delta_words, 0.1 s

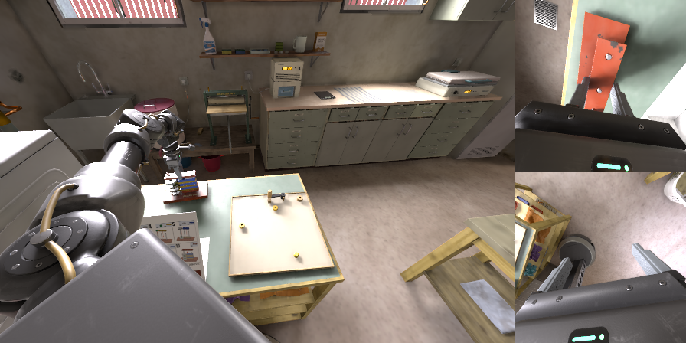R 613 342 -26, 0 100 0, 82 0 -57, 110. L -383 599 657, 1 100 -6, 19 -6 -98, 39. Base. Head 35 41. Camera 1544, 0 66 75, 100 0 0

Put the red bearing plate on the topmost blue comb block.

R near 1 L right 0 tipaway 0 close 39 B500500500
